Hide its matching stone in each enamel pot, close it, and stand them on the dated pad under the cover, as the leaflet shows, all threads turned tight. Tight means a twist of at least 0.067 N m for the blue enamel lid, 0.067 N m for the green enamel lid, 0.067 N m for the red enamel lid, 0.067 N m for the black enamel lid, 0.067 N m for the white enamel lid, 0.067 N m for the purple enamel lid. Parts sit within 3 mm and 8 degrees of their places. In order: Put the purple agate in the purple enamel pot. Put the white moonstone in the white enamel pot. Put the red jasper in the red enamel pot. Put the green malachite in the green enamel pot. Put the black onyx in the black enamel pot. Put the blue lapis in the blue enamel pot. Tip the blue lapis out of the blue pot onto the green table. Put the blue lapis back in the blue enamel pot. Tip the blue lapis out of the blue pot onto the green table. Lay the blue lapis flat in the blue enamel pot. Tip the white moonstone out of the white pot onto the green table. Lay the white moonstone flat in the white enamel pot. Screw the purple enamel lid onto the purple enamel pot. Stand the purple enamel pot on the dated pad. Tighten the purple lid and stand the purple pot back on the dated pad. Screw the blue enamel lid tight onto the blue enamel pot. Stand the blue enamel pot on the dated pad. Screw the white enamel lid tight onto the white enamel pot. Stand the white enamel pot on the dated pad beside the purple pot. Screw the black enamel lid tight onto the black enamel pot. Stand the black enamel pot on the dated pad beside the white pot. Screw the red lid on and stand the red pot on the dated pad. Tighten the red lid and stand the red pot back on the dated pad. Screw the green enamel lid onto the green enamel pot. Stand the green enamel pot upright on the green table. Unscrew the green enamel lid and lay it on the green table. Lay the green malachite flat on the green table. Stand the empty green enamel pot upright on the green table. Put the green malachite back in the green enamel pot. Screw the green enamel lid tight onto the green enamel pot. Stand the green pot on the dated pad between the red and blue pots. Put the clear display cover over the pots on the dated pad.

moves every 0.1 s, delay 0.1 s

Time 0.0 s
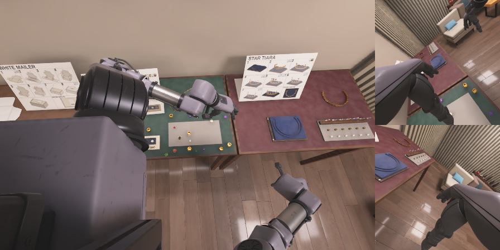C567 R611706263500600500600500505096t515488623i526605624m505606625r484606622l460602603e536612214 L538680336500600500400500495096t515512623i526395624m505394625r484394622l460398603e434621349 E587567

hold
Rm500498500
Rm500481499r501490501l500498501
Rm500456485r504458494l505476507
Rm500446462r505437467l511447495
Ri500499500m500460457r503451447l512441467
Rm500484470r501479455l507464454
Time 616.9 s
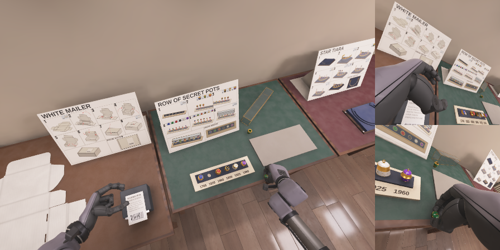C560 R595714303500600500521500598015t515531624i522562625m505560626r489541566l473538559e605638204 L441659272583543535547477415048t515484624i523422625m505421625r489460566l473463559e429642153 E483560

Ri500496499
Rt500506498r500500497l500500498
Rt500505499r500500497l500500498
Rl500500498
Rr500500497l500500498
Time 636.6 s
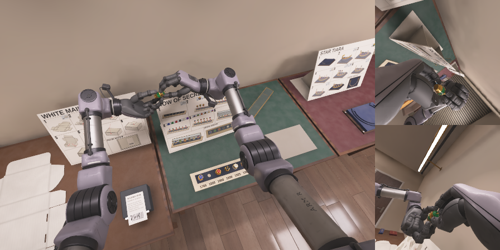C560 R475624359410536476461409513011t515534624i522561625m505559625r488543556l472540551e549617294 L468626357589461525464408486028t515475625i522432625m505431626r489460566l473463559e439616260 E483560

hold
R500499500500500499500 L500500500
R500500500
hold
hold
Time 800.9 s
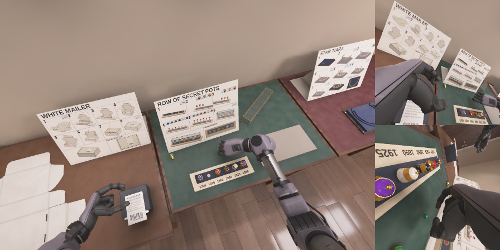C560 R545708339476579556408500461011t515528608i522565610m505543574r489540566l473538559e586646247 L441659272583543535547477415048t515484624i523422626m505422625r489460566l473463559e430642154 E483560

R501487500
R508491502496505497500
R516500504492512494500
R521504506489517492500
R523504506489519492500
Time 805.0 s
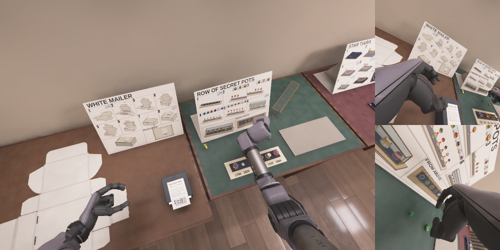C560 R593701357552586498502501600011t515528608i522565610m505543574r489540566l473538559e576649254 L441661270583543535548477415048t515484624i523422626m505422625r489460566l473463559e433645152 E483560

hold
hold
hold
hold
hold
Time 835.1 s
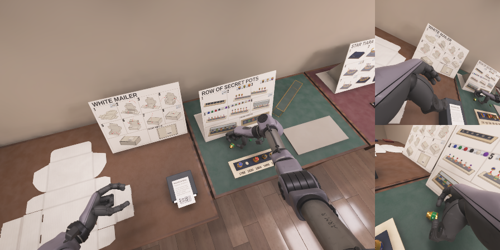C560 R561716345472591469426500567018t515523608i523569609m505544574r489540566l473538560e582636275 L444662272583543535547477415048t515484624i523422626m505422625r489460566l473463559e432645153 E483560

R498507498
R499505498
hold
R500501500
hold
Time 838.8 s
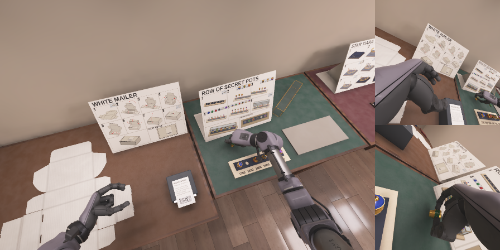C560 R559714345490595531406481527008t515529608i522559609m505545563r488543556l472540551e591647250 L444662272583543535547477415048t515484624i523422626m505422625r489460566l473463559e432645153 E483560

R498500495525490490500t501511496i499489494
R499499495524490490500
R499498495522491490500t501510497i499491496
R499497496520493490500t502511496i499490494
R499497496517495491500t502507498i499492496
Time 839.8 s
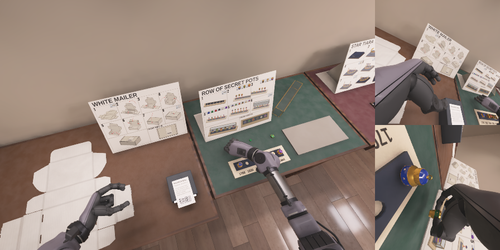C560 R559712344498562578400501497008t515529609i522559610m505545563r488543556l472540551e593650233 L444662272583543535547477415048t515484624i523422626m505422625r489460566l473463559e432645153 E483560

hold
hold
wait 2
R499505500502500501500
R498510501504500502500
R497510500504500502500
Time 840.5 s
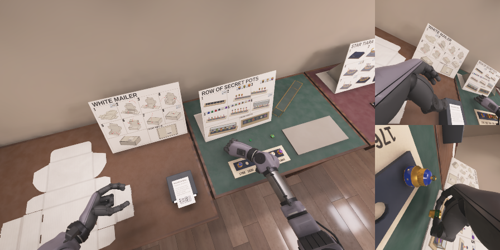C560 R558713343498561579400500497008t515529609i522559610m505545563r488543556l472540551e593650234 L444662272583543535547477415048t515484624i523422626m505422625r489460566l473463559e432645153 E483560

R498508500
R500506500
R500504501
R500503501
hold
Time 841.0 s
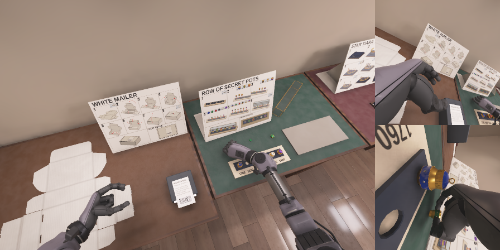C560 R558717344497559581400499497008t515529609i522559610m505545563r488543556l472540551e592650235 L444662272583543535547477415048t515484624i523422626m505422625r489460566l473463559e432645153 E483560

hold
R500501499
hold
hold
Rt501504499i500495497
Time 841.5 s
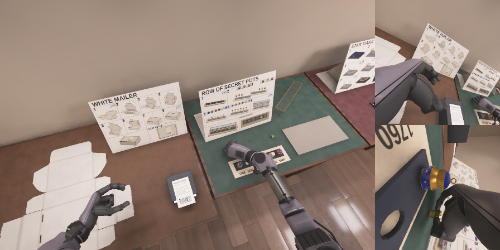C560 R558717344497559581400499497008t515529608i522559610m505545563r488543556l472540551e592650235 L444662272583543535547477415048t515484624i523422626m505422625r489460566l473463559e432645153 E483560

Rt500501500i500498499
Rt500499500i500501500
hold
Rt500499500i500501500
Rt500499500i500502500
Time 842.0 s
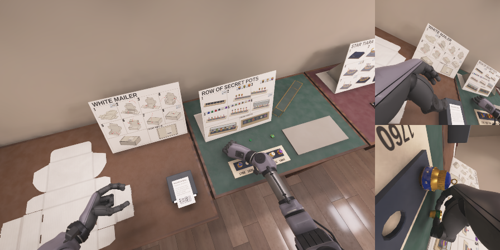C560 R558717344497559581400499497010t515528608i522560610m505545563r488543556l472540551e592650235 L444662272583543535547477415048t515484624i523422626m505422625r489460566l473463559e432645153 E483560

Rt500497500i500503500
Rt501494500i501508500m500499503r500499503l500499502
Rt501494500i501508500m500500506r500498506l500499504
Rm500500506r500497507l500499504
Rt500499500m500500506r500499505l500499505
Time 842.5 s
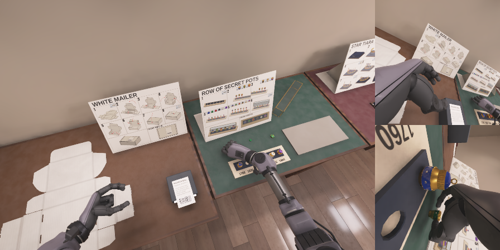C560 R558717344497559581400499497020t516521608i523569610m505544567r488541560l473539554e592651235 L444662272583543535547477415048t515484624i523422626m505422625r489460566l473463559e432645153 E483560

Rt500502500m500499505r500500504
Rm500499504l500499503
Rt500502500
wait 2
R500498498
R500495496
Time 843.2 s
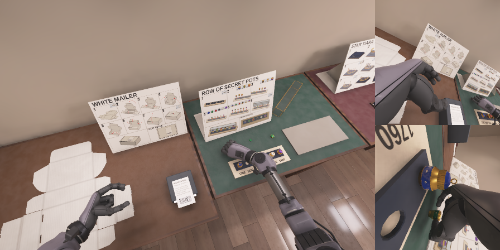C560 R558717344497559581400499497019t516523609i523570610m505543574r489540566l473538559e592651235 L444662272583543535547477415048t515484624i523422626m505422625r489460566l473463559e432645153 E483560

R501490493
R501485492
R500480491
R500477493
R500478495
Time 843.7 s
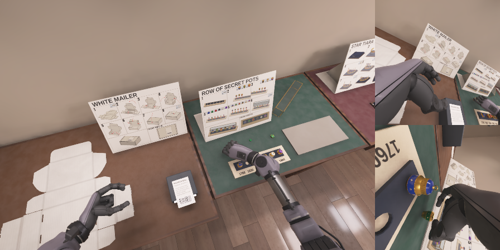C560 R558711340497559581400499497019t516523609i523570610m505543574r489540566l473538559e595650230 L444662272583543535547477415048t515484624i523422626m505422625r489460566l473463559e432645153 E483560

R500481497
R500489499
hold
hold
hold
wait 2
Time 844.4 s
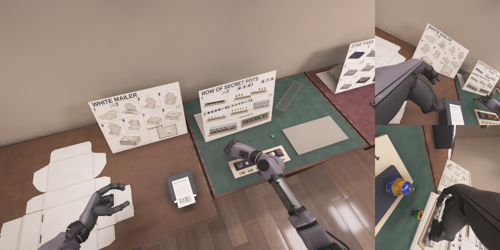C560 R558703339497559581400499497019t516523609i523570610m505543574r489540566l473538559e598649226 L444662272583543535547477415048t515484624i523422626m505422625r489460566l473463559e432645153 E483560

hold
R507502504496502503500t500502500i500496500
R515504509490505507500t500504500i500495500
R523505513483510510500
R526505515477513512500t500503500
R527507516473516512500t500501499i500497498
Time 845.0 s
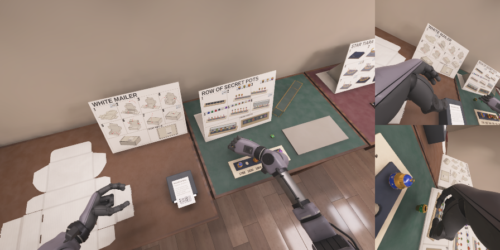C560 R564706342497571570401489508013t516526609i523565610m505543574r489540566l473538559e601647231 L444662272583543535547477415048t515484624i523422626m505422625r489460566l473463559e432645153 E483560

R527507518472519512500t500498500i500500499
R527507518471521510500t500501500i500501500
R527508517471521508500t500501500
R527509517472521505500
R526510516475520503500
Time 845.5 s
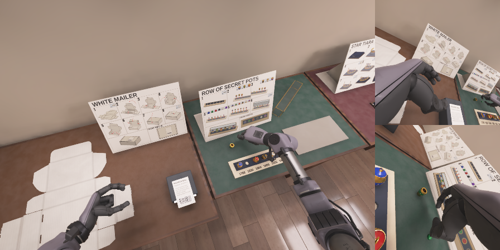C560 R578710349498596528413485547011t516528608i523565609m505543574r489540566l473538559e601643248 L444662272583543535547477415048t515484624i523422626m505422625r489460566l473463559e432645153 E483560

R522511514479517501500
R517510510486512500500
R509506506493506499500
R503503502497502499500
hold
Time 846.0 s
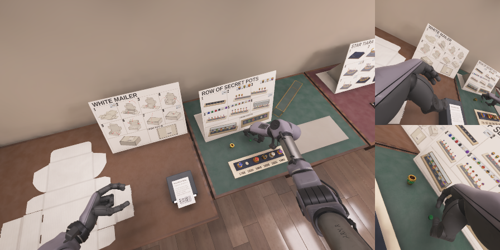C560 R587715354500600500426500568011t516528608i523565609m505543574r489540566l473538559e594639264 L444662272583543535547477415048t515484624i523422626m505422625r489460566l473463559e432645153 E483560

hold
hold
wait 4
R501505500
R501510500
R500512500
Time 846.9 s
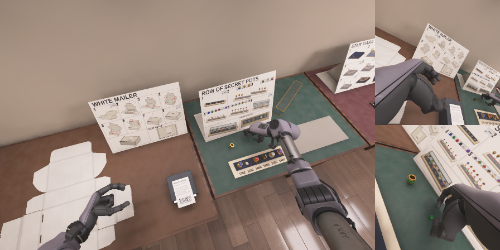C560 R587716354500600500426500568011t516528608i523565609m505543574r489540566l473538559e594639265 L444662272583543535547477415048t515484624i523422626m505422625r489460566l473463559e432645153 E483560

R500511500
R500508500
R500506500
R500505500
R500505500
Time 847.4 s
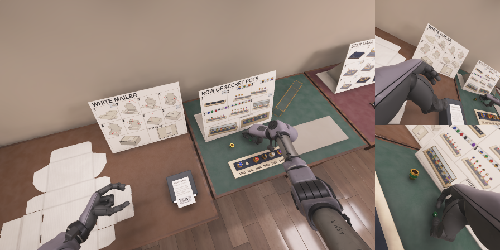C560 R588721353500600500426500568011t516528608i523565609m505543574r489540566l473538559e591638268 L444662272583543535547477415048t515484624i523422626m505422625r489460566l473463559e432645153 E483560

R500503500
hold
hold
R500499500t500503501i500497501
R500497500t500505501i500496501
Ri500495500
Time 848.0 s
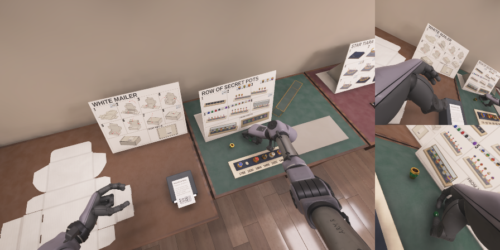C560 R587722354500600500426500568009t516529608i522563610m505543574r489540566l473538559e590638269 L444662272583543535547477415048t515484624i523422626m505422625r489460566l473463559e432645153 E483560

Rt500503500i500494500
Ri500495500
Rt500502500i500495500
Rt500503500i500494500
Rt500499499i500499499
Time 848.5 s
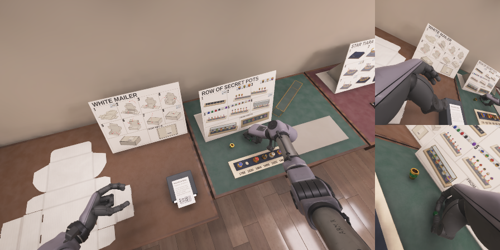C560 R587721354500600500426500568001t516534609i522556610m505543574r489540566l473538559e591638268 L444662272583543535547477415048t515484624i523422626m505422625r489460566l473463559e432645153 E483560

R500499500t500502498i500498498
R500495499t501504497i500497497m500500497r500500498l500500498
R499489499r500500497
R493483497t501505499i500495498m500500497l500500498
R484480494t501505498m500500497r500500497l500500498
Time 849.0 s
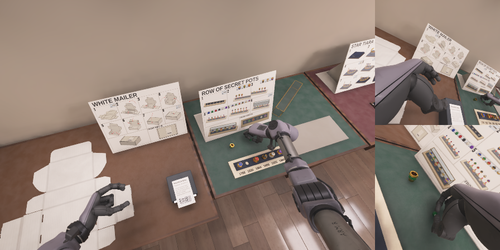C560 R587718353500600501426500568000t516534608i522555609m505543571r489541563l473538557e592639266 L444662272583543535547477415048t515484624i523422626m505422625r489460566l473463559e432645153 E483560

R469481489t501506498i500494497m500500497r500500497l500500498
R457483485t501508497i499493496m500500497l500500498
R451488482m500500497r500501497l500500498
R454492483
R463499486m500500497r500501497l500501498
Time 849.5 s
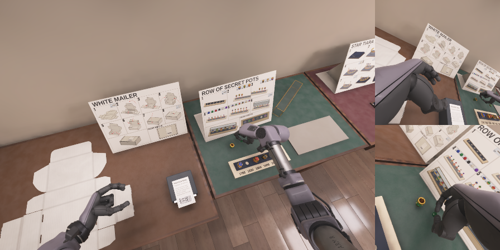C560 R569709347500600501426500568000t515534609i521554609m505544566r488541559l473538554e591645254 L444662272583543535547477415048t515484624i523422626m505422625r489460566l473463559e432645153 E483560

R474505490
R486505495t502507497i500494497m500501498r500501498l500501498
Rt502505498i500496498
Rt502504498i500497499m500501501r500500501l500501500
Rm500500502l500500501
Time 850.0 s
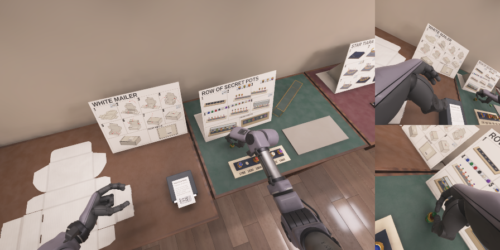C560 R559710343500600501426500568000t515534609i521554610m505544563r488542556l472539552e584650249 L444662272583543535547477415048t515484624i523422626m505422625r489460566l473463559e432645153 E483560

Rt501504498m500500502r500499502
Rm500500502r500500502l500500501
hold
hold
hold
R500504501
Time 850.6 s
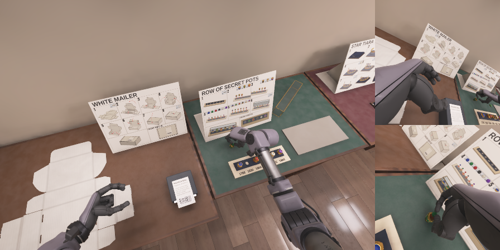C560 R559710343500600500426500568000t515534609i521554610m505545566r488542559l472539553e584650249 L444662272583543535547477415048t515484624i523422626m505422625r489460566l473463559e432645153 E483560

R501508502
R500508502
R500506501
R500505500
R500504500
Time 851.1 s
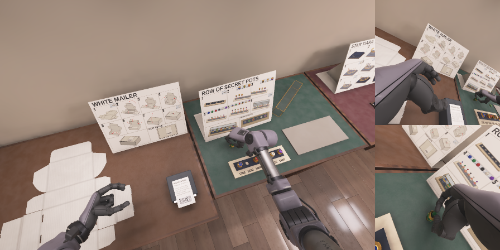C560 R560714344500600500426500568000t515534609i521554610m505545566r488542559l472539553e583650250 L444662272583543535547477415048t515484624i523422626m505422625r489460566l473463559e432645153 E483560

R500503501
hold
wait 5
R501500499
hold
R500500499499500500500
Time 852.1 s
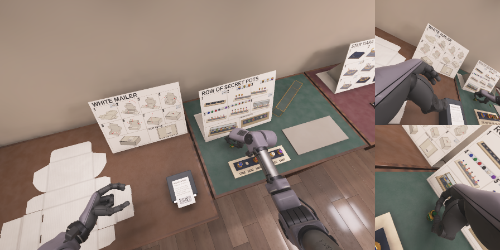C560 R560715344500600501426500568000t515534609i521554610m505545566r488542559l472539553e583650250 L444662272583543535547477415048t515484624i523422626m505422625r489460566l473463559e432645153 E483560

hold
hold
hold
Rt501503499
Rt500501500i500499500
Rt500499500i500501500
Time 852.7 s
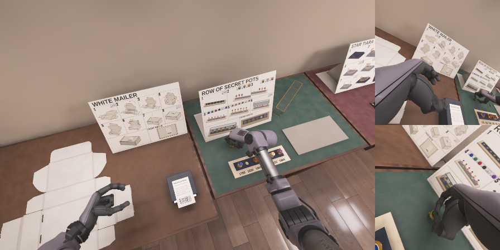C560 R560715344500600500426500568001t515534609i521554610m505545566r488542559l472539553e583649250 L444662272583543535547477415048t515484624i523422626m505422625r489460566l473463559e432645153 E483560

hold
Rt500498500i500502500
Rt500496500i500506500m500499503r500499503l500499503
Rt500493500i501509500m500499505r500499505l500499504
Rt500493500i501508499m500500505r500499505l500499504
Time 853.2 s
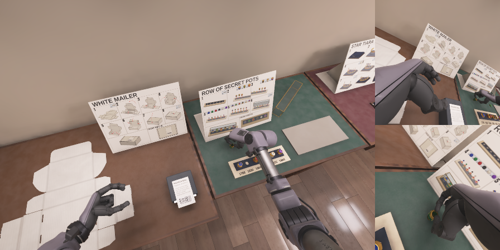C560 R560715344500600500426500568005t515531609i522559610m505544568r488541561l473539555e583649250 L444662272583543535547477415048t515484624i523422626m505422625r489460566l473463559e432645153 E483560

Rt500496500m500500504r500499504l500499503
Rt500500499i500502500m500500503l500499502
hold
Rt500502500l500500501
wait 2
R501494500
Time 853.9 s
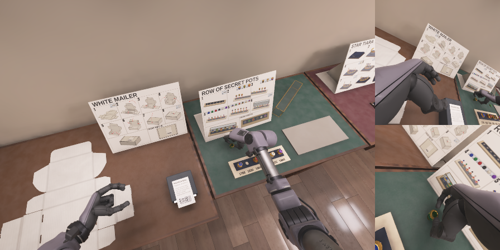C560 R560715344500600500426500568012t515528608i523565610m505544574r489540566l473538559e583649250 L444662272583543535547477415048t515484624i523422626m505422625r489460566l473463559e432645153 E483560

R501487503
R503482511
R505479520
R509479528
R510482531
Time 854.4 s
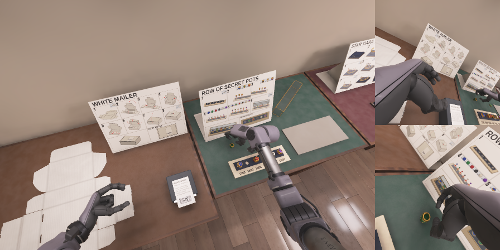C560 R561708348500600500426500568011t515528609i523565610m505544574r489540566l473538559e584648254 L443662272583543535547477415048t515484624i523422626m505422625r489460566l473463559e432645153 E483560

R508490527
R505497520
R503500511
hold
hold
